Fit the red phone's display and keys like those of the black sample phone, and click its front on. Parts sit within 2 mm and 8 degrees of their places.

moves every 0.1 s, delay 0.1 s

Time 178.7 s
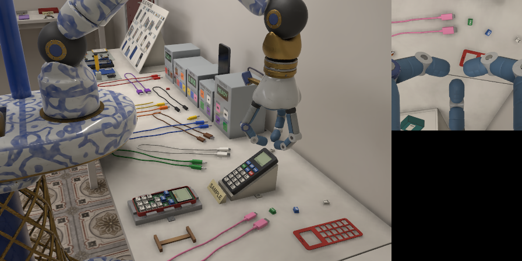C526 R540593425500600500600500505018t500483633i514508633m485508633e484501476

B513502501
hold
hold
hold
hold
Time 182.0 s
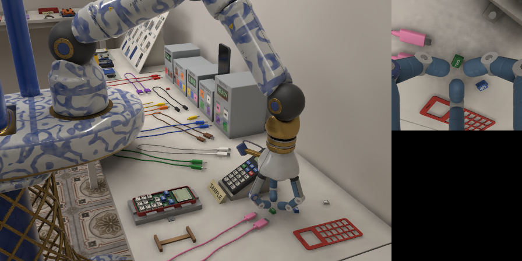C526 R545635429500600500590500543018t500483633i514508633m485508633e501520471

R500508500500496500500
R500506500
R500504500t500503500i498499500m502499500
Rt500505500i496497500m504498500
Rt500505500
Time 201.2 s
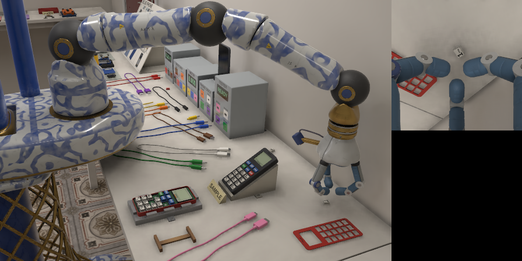C526 R578630436500600500589500545018t500483632i514508632m485508633e508543470

R499496503500531500500
R499502503500531500500
R499506502500533499500
R499509501500533499500
R499508501500529500500
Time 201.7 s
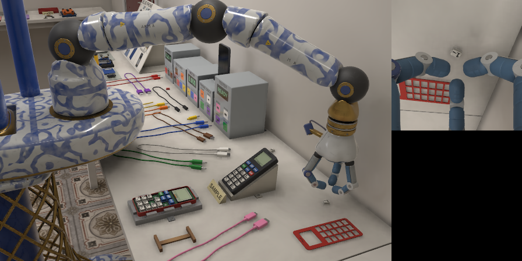C526 R578629437500600500600500497018t500483632i514508632m485508633e509543472

R499508501500524500500
R500505501500516500500
R500503501500510500500
R500501500500506500500
R500501500500504500500
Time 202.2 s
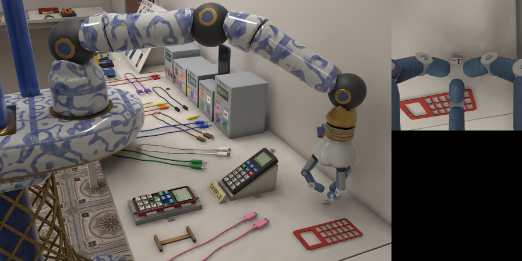C526 R578632437500600500589500455018t500483632i514508632m485508633e509545473

hold
hold
hold
R499507500
R499514499500501500500
R499515499
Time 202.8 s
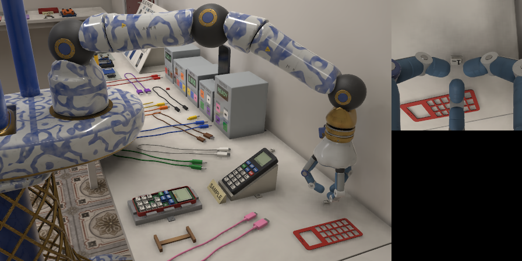C526 R578634437500600500587500452018t500483632i514508632m485508633e509546473

R500509500
R500505500
R500504500
hold
hold
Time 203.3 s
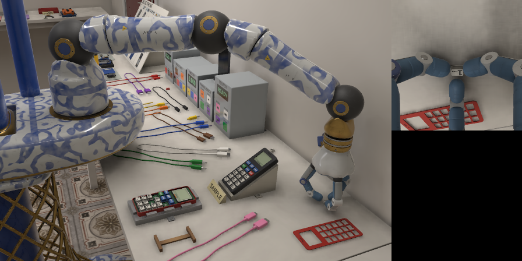C526 R577639437500600500587500451018t500483632i514508632m485508633e510549472

Rt500503500i498499500m502499500
Rt500505500i496498500m504497500
hold
Rt500504500i496498500m504497500
Rt500504498i494496496m506497496
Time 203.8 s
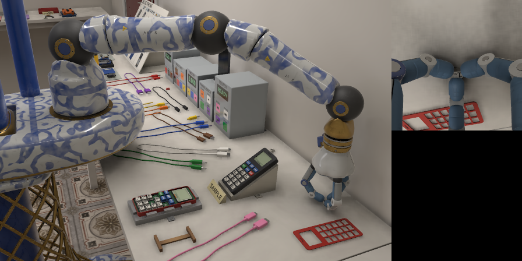C526 R577639437500600500587500451010t500488632i511507633m489506633e510549473

Rt500502499i496498497m504498497
Rt500503498i495497496m505497496
Rm506497497
Rt500504497i493497496m506497496
Ri493496495m507497495
Rt500505497i492496495m508496495
R500499500t500506496i491496494e500501503
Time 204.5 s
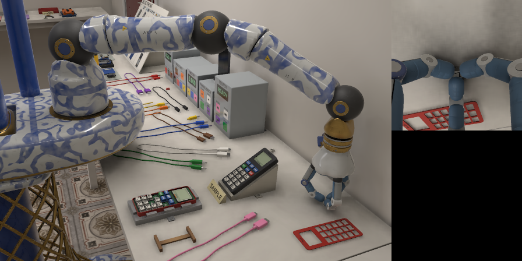C526 R577639437500600500587500451009t500488632i511506632m489506632e510549473

R498495499i490495494m509495494e499496506
R493491498
R483486494t500507495i489494492m511495492
R471484491
R461483489500498500500t500508494i488494491m512494491
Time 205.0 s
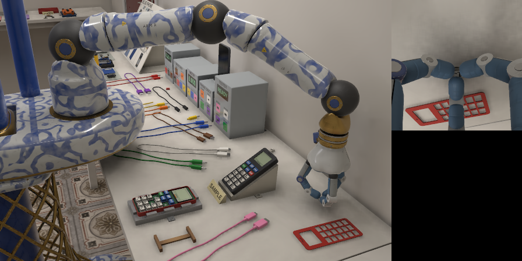C526 R574636436500600500587500451008t500488632i511506633m489506633e509544475

R454484487500496500500t500509494i487493490
R450487488500490501500i486493489m513493490
R447490491500483501500t500510493m514493489
R443492493500475501500
R438494494500469502500e477461493
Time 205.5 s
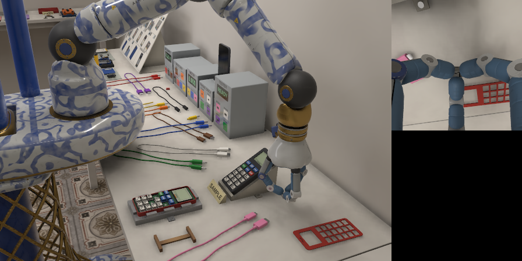C526 R548628430501600500595499467008t500489632i511506633m489506633e502521477

R438496496500465502500e475465489
R440498499500462502500t500509493m513493490e473468484
R441500500500460501500e472471481
R443500501500460501500
R445500502500461501500
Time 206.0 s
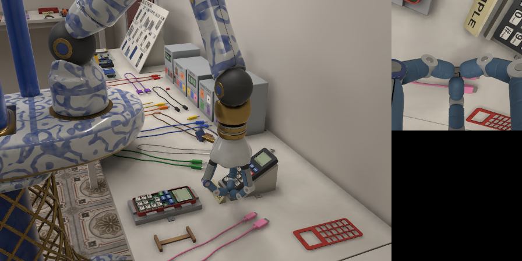C526 R517627429501600500595499532008t500489632i511506633m489506633e488502470

R447500504501461501500
R449501506501461502500
R452501508500461501500
R457501510500463501500
R462501510500467501500
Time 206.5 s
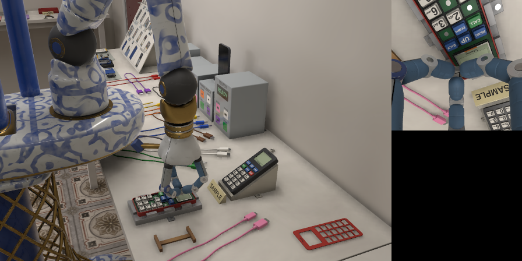C526 R490628432501600500552500586008t500489632i511506633m489506633e472492459

R471503509501474501500
R479504507501480501500
R486505504500487500500
R492505502500493500500
R496505502
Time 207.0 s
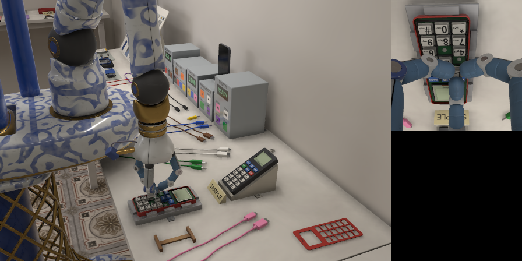C526 R478630435501600500516500599008t500489632i511506633m489506633e464489453

R499504501
R500503500500500500500
hold
hold
R500500500
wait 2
R500502500
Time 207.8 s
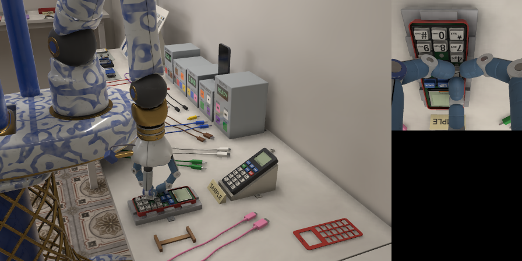C526 R477632436500600500514500599008t500489632i511506633m489506633e464490451

R500504500
R500504499
hold
R499501500
hold
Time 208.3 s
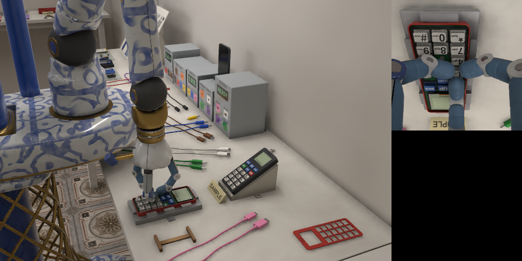C526 R477633435500600500514500599008t500489632i511506633m489506633e465491450

hold
R500500500
hold
hold
R501500500
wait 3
Rt500508495i488494491m511495493
Rt500503498i495497497m505498497
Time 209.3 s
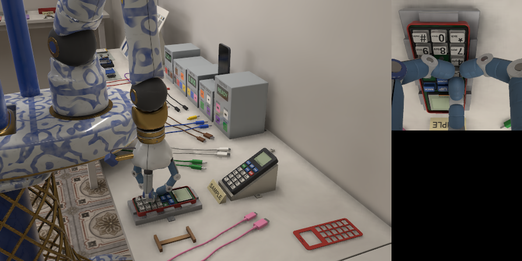C526 R477633435500600500514500599008t500489632i511506633m489506633e465492450

Rt500499500i501500500m499500500
Ri501501500m499501500
Rt500498500i502501500m498501500
Rt500495500i504502500m496502500
Ri503502500m497502500
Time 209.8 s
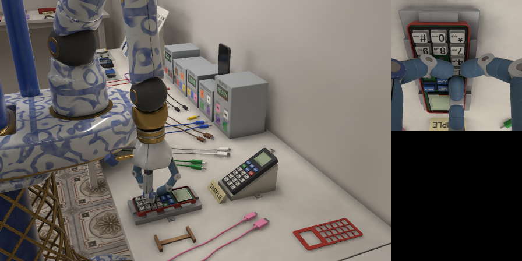C526 R477633435500600500514500599011t500487632i512507633m488507633e465492450

hold
hold
hold
R502495504
R506490509
R515489521
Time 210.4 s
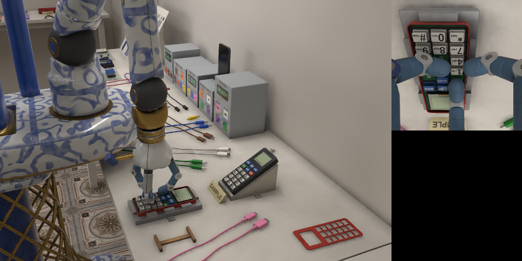C526 R477633436500600500514500599018t500483632i515508633m485508633e465491451

R524490532
R532493541500501501500
R538495544500504500500
R545496543500508500500e521503545
R549497540500512500500e521507544
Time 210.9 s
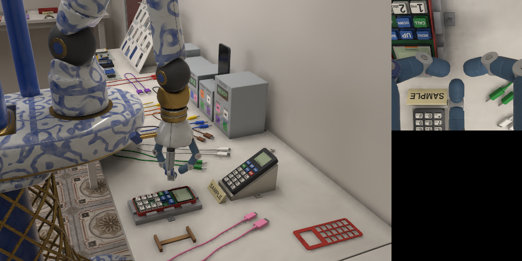C526 R491628453500600500517500599018t500483632i515508633m485508633e471488468

R553498538500514499500e520510541
R554500536501516499500e519513536
R554500534501517499500
R555501533500518499500
R555501534500519499500
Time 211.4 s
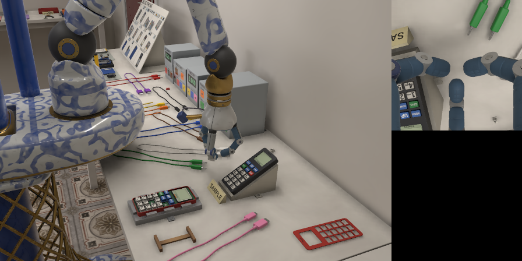C526 R517627472499600500542500591018t500483632i515508633m485508633e482494489

R554501535500519499500
R551502535500520499500
R547503534500520499500
R540504530500518499500
R531504524500514499500
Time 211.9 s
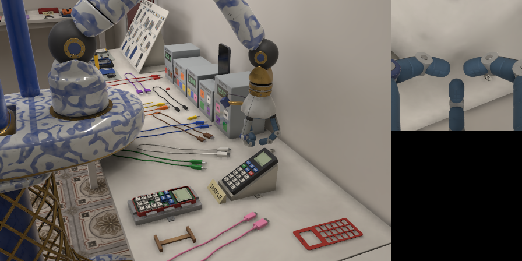C526 R545628491499600500571501571018t500483632i515508633m485508633e491507506

R521504516501510498500
R513504509501507498500
R506503505500504499500
R503503503
R501503501
